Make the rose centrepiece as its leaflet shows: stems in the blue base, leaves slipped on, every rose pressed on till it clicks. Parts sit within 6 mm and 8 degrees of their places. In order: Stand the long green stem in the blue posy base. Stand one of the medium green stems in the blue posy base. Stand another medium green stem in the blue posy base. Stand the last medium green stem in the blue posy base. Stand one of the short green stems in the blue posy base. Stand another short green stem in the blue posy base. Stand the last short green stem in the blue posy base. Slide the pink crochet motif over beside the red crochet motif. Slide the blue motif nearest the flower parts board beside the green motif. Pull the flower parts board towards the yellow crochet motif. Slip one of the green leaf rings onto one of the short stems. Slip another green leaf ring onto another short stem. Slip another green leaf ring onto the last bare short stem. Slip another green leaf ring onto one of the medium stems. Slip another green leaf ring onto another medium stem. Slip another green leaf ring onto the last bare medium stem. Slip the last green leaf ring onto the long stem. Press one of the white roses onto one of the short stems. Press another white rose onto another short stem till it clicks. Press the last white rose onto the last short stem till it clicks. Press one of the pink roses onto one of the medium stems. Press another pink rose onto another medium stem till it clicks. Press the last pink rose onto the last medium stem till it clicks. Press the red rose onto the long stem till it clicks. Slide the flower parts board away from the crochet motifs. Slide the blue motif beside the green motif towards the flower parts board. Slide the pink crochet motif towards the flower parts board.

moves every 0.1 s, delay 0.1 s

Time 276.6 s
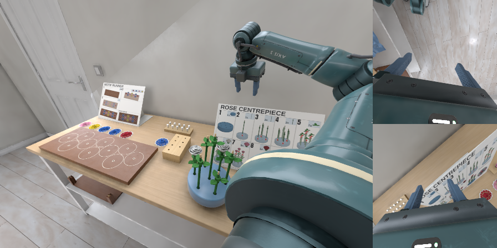C530 R566537387538587531564500423061e593511315 L387576229499600500427499432110e389534154 E457530

R507498504500512500500e489478496
R505498502501508500500e492485497
R504499502500505500500e494490497
R502500501500503500500e495492498
R501500501500502500500e496492498
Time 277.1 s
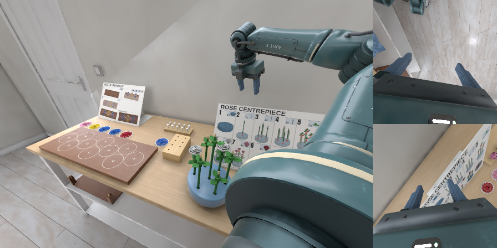C530 R569537388543587526552500414061e589503314 L387576229499600500427500432110e389534154 E457530

R501500501500501500500
hold
hold
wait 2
B498499496
B495498486
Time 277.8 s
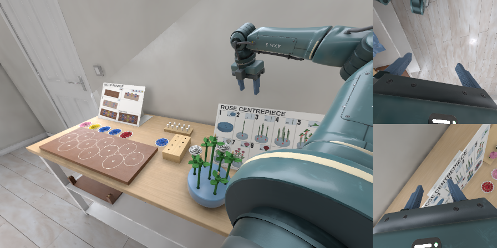C530 R569537388543587525551500414061e588502314 L387577229499600500427500432110e389534154 E457530

B489497472
B483496458
B478495446
R501500499 B475495436
B473494430
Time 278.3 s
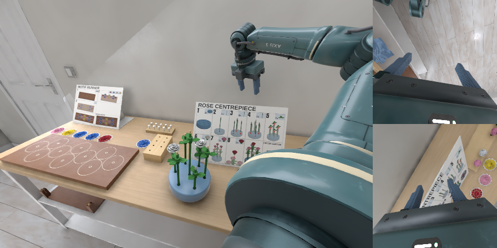C530 R569537388543587525551500414061e588502313 L387577229499600500427500432110e389534154 E457530

B472494427
B472494428
B473494432
B476494438
B480495447
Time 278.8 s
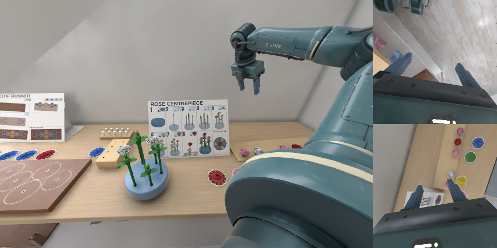C530 R569537388543587525551500414061e588502314 L387577229499600500427499432110e389534154 E457530

B485497460
B490498474
B496499489
hold
hold
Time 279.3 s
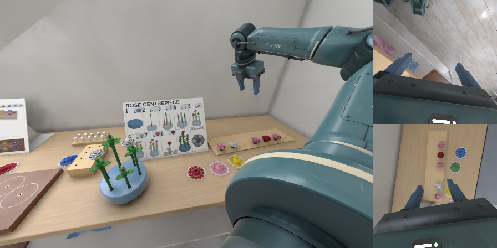C530 R569537388543587525551500414061e588502314 L387577229499600500427499432110e389534154 E457530

hold
hold
hold
hold
R499507499500499500500
R499515498500496500500
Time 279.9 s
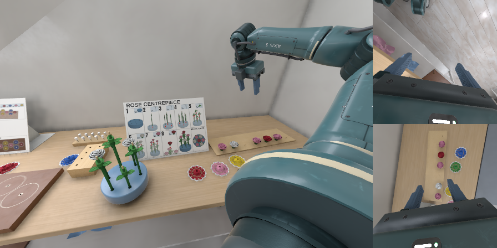C530 R569537388543587525551500414061e588502314 L387577229499600500427500432110e389534154 E457530

R499526494500491500500
R497534489500485500500
R495540483500479500500
R493542479500474500500
R493543477500473500500
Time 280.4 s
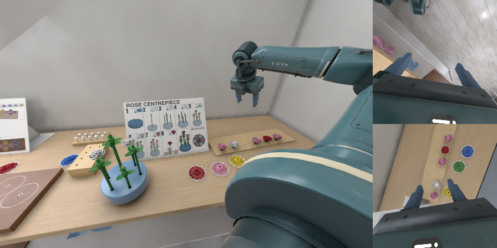C530 R567554382535587536572500431061e601512306 L387577229499600500427500432110e389534154 E457530

R493543477500473500500
R493547477499473500500
R494550480499476500500
R497551490
R499548503500503501500
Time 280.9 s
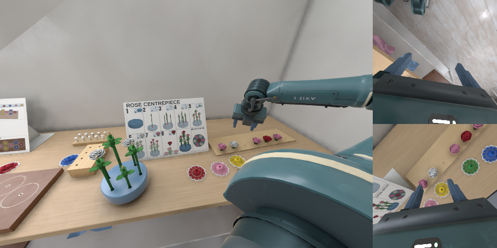C530 R564579371515587548596500471061e607515294 L387577229499600500427500432110e389534154 E457530

R502537514499516500500
R505523521499525500500
R506515524500528500500
R505512525500528500500
R504512522500526500500
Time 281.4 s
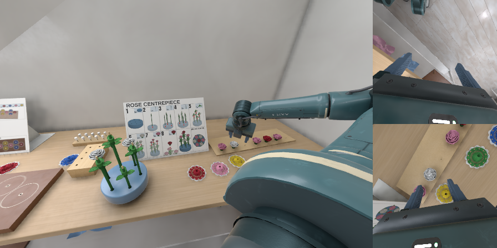C530 R566595380530587539579500439061e602526313 L387577229499600500427500432110e389534154 E457530

R504512519500522500500
R504513515500517499500
R502514512501513499500
R501514508501508500500
R501511504500504500500
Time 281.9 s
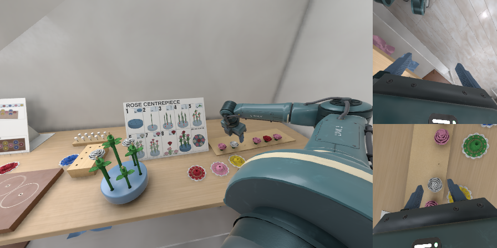C530 R567601388541587527555500416061e597537322 L387577229499600500427500432110e389534154 E457530

R500507501500502500500
R499505500
hold
hold
hold
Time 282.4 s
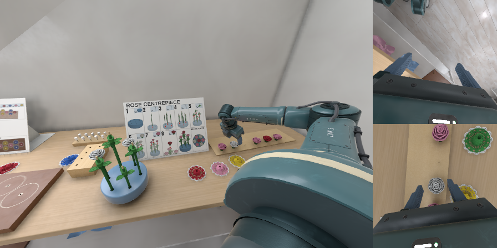C530 R567605389543587525551500414061e596540324 L387577229499600500427500432110e389534154 E457530

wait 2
R500503500
R500506500
R500511499
R500514499
R499515500
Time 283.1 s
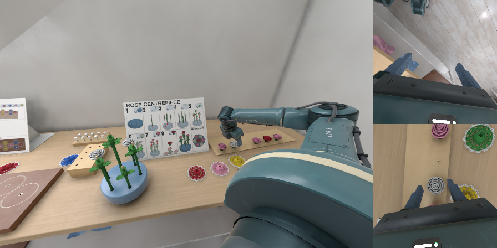C530 R567609389543587525551500414061e595540325 L387577229499600500427500432110e389534154 E457530

R499514500
R500512500
R500509500
R500505500
R500502500
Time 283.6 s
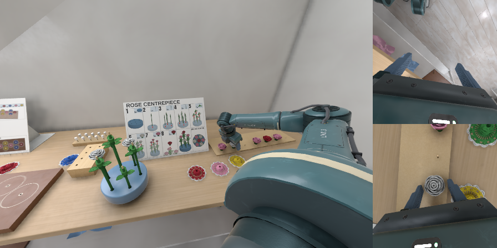C530 R567615389543587525551500414061e594542326 L387577229499600500427500432110e389534154 E457530

R500501500
R500501500500500500460
R500500500500500500460
R500500500500500500460
R500500500500500500460
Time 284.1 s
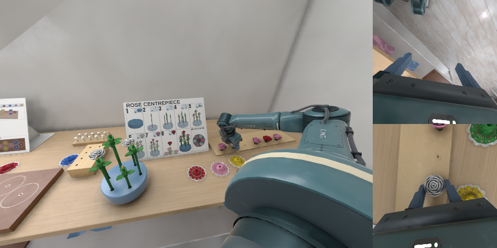C530 R567615389543587525551500414046e594542326 L387577229499600500427500432110e389534154 E457530

R500500500500500500490
R499500500500500500490
R499500500500500500490
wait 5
R500493500
R499485499500499500500
R492476493500496500500
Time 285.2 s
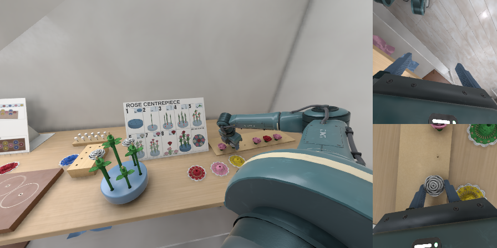C530 R567613389543587525551500414045e595541325 L387577229499600500427500432110e389534154 E457530

R484471486500492500500
R473470478500486500500
R464472472500482500500
R459476469500480500500
R455481468499479500500
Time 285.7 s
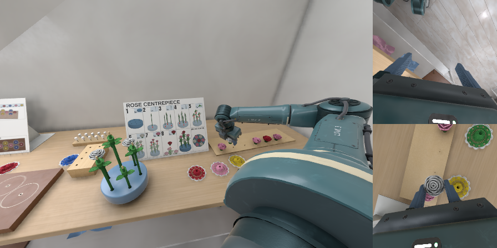C530 R556600380537587534567500426045e597536322 L387577229499600500427500432110e389534154 E457530

R452486469499479500500
R450489470499479500500
R449490472500481500500
R449491473500483500500
R448490474500485500500e460541530
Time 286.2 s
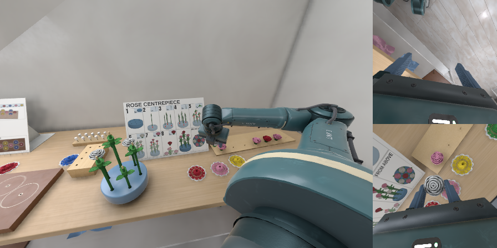C530 R530592364522587545590500457045e592544328 L387577229499600500427499432110e389534154 E457530

R449488476500486500500e454533529
R455488478500488500500e457511525
R462491480499490500500e463493520
R464491481500489500500e467486518
R458490477500485500500e460486517
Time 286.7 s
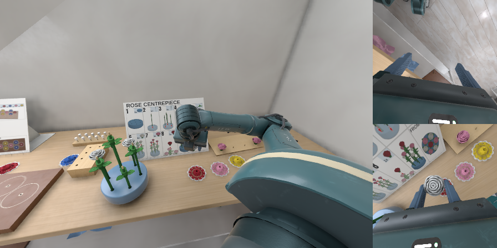C530 R505586351510587548598500480045e570555342 L387577229499600500427499432110e389534154 E457530

R453488472500481500500e456487516
R452488468499478501500e457482512
R454489466499475501500e459476508
R455489464500474500500e460468504
R456489464500474500500e462464500
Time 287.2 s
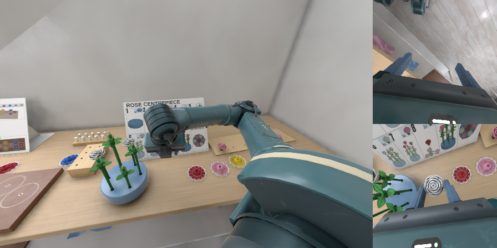C530 R481580335492587549599500516045e547546349 L387577229499600500427499432110e389534154 E457530

R460490467499475501500e469468496
R465491470499478501500e473479496
R472493476499483501500e478489497
R478494482499487500500e481496497
R485496488500491500500e488499499
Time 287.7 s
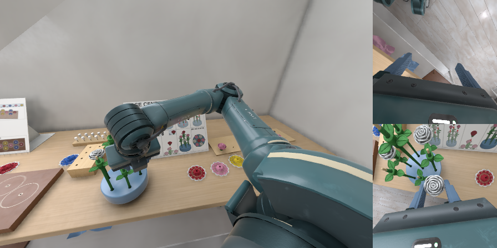C530 R460575317472587540582500557045e528531347 L387577229499600500427499432110e389534154 E457530

R490498493500494500500
R494498496500496501500
R497499497
hold
hold
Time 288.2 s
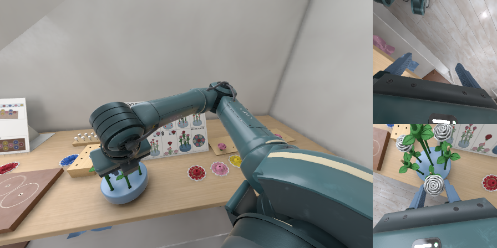C530 R456574314468587538577500564045e526531347 L387577229499600500427500432110e389534154 E457530

hold
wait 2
R496500504
R492500507
R489501510
R487502512
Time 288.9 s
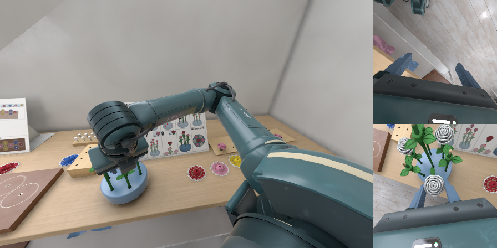C530 R453574317468587538577500564045e525532347 L387577229499600500427500432110e389534154 E457530

R488502511
R491502508
R494501505
R496501504
R498502502
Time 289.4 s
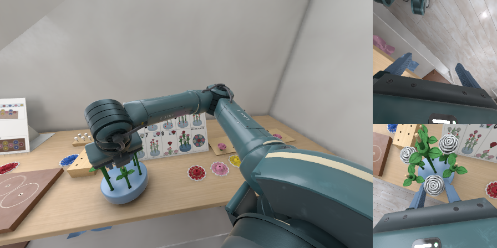C530 R449575321468587538577500564045e524533347 L387577229499600500427500432110e389534154 E457530

R500504500
R500505500
R500505500
R500504500
R500503500
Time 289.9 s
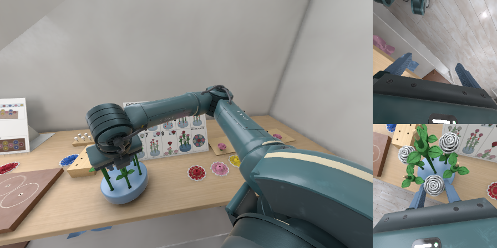C530 R448577321468587538577500564045e524534347 L387577229499600500427500432110e389534154 E457530

hold
hold
hold
R501503500
R501506500
R500508500
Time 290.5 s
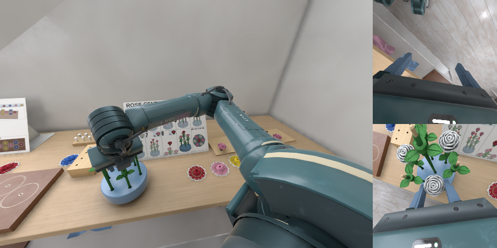C530 R449578321468587538577500564045e524535347 L387577229499600500427500432110e389534154 E457530

R500508500
R500512500
R501514500
R501515500
R501516500
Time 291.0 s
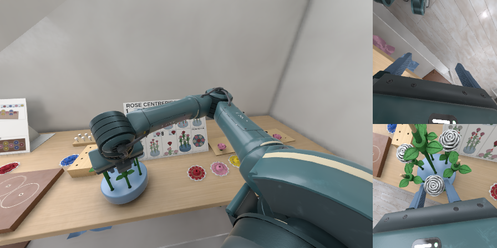C530 R448579321466585540577501564045e524536348 L387577229499600500427500432110e389534155 E457530

hold
hold
R501510501
R501506501
R501502501
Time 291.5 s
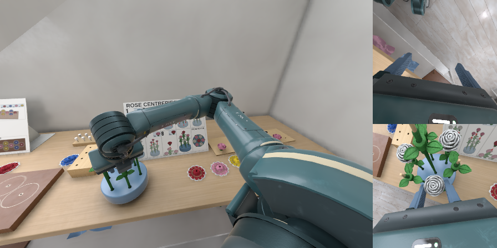C530 R448579321467586539577501564045e524536347 L387577229499600500427500432110e389534154 E457530

R501500500498500498510
R501500500499500499505
hold
hold
R500499499500500499508
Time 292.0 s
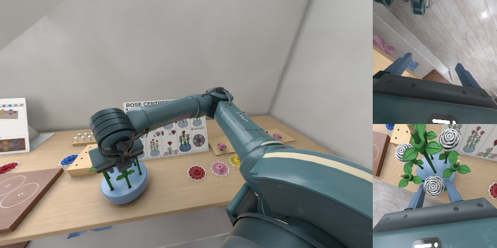C530 R449579321468587538577501564050e524536347 L387576229499600500427500432110e389534154 E457530

R502494497
R506487495500499500505e504488499
R514479496500496500500e515487501
R523476501500492500500
R534482513500485500500
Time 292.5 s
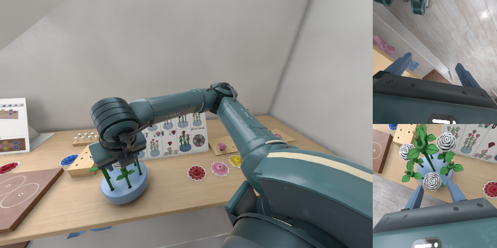C530 R455571320466587536573500568059e531531348 L387577229499600500427500432110e389534154 E457530

R542492525500478500500
R546501532499475500500
R545507534500476500503
R542513535500478500500
R541518536500481500500
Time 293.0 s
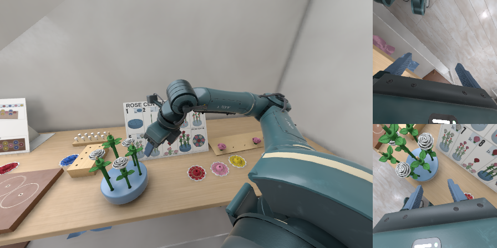C530 R475571334455587520542501591062e567539344 L387577229499600500427500432110e389534154 E457530

R543521535500485500500
R545522533501489500500
R547521531501493499500
R548520529501498499500e531502467
R549520528500503500500e527502468
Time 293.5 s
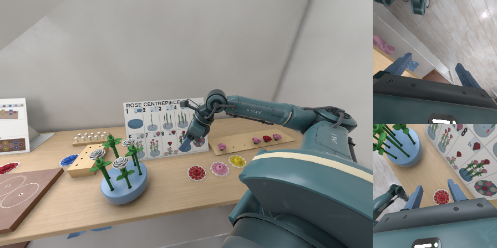C530 R500582352452587510522501597062e595544325 L387577229499600500427500432110e389534154 E457530

R549520528500507500500e523501470
R548520529500511500500e518500473
R548521529500513499500e514500477
R548522530500514499500
R546521531500513500500
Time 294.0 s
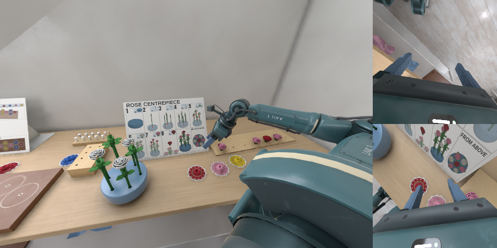C530 R528594369455587520541501591062e608544307 L387577229499600500427500432110e389534154 E457530

R542520529500510500500
R537519526501506499500
R529516522
R521512517e499504503
R514509512e499505504
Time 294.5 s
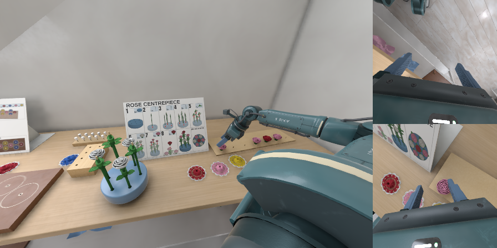C530 R546603382457587524550500587062e608544306 L387576229499600500427500432110e389534154 E457530

R509506508500499500500
R505504505
R503502503
R501501501
hold
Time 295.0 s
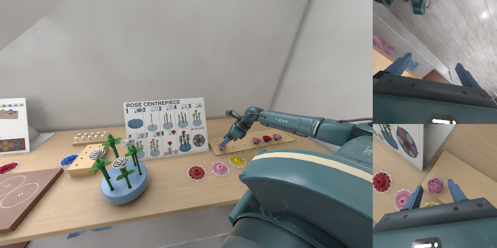C530 R549605385457587524549500587062e608545307 L387577229499600500427500432110e389534154 E457530

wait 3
R500503499
R500506498
R499511498
R499514499
R500515500
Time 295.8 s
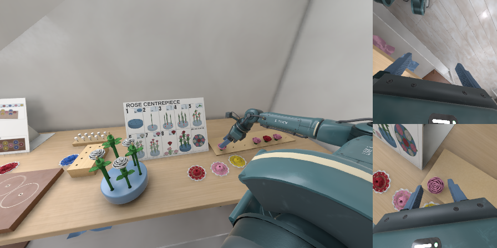C530 R549608384457587524549500587062e608544307 L387577229499600500427500432110e389534154 E457530

R501514500
R500511500
R500508500
R500505500
R500503500
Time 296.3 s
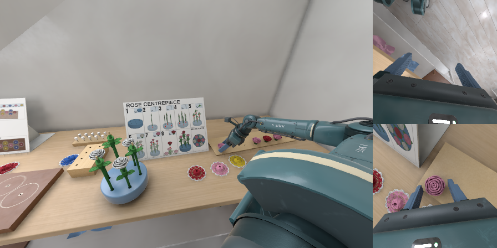C530 R549615384457587524549500587062e607544309 L387577229499600500427500432110e389534154 E457530

hold
hold
R500500500500500500460
R500500500500500500460
R500500500500500500460
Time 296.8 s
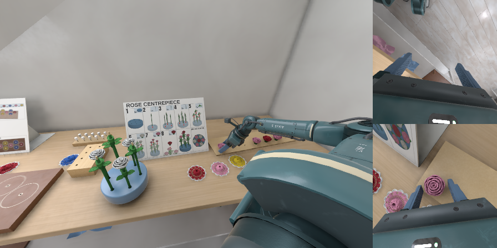C530 R549615384457587524549500587055e607544309 L387577229499600500427500432110e389534154 E457530

R500500500500500500460
R500500500500500500490
R500500500500500500490
R500500500500500500490
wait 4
R500492500
R499484498500499500500
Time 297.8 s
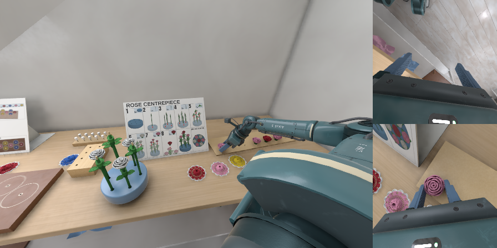C530 R549615384457587524549500587045e607544309 L387577229499600500427500432110e389534154 E457530

R493475490500493500500
R485468483500487500500e504502494
R472466477500480500500e500504500
R460469475500475500500e494504512
R449475483499474500500
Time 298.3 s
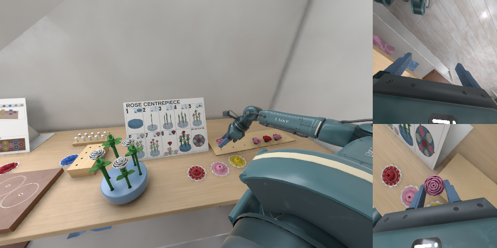C530 R540600377453587514528500596045e607545308 L387577229499600500427500432110e389534154 E457530

R443481493499475500500
R441485499500477501500
R441485500500478501500
R441483497500478500500
R442481493500478500500
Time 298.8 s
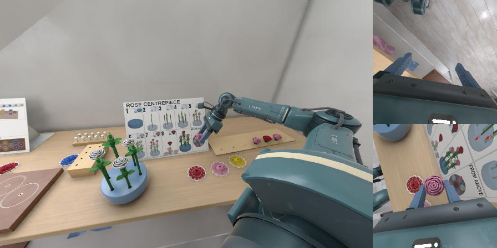C530 R513591373451587493487501599045e594545326 L387577229499600500427499432110e389534154 E457530

R444479488500479500500
R445477485501479501500
R446477485501479501500e450489525
R446477486500479500500
R445477487500479500500
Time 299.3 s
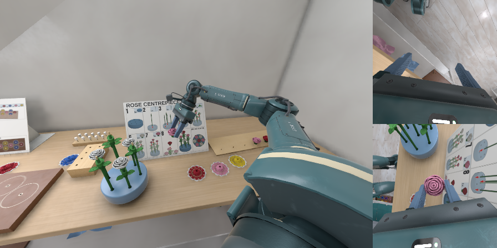C530 R479578366459587473446500584045e563540345 L387577229499600500427499432110e389534154 E457530

R444478487500479500500
R445479487500479500500
R446480486501479501500
R449482486501481501500
R454484487501483500500
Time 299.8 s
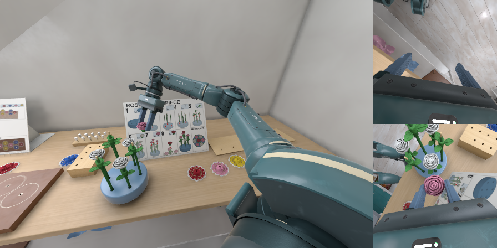C530 R450567359472587459417500556045e527534347 L387577229499600500427499432110e389534154 E457530

R462488489500486500500
R471492491500489500500
R480495494500493501500
R487496496501495501500
R492497498501497500500
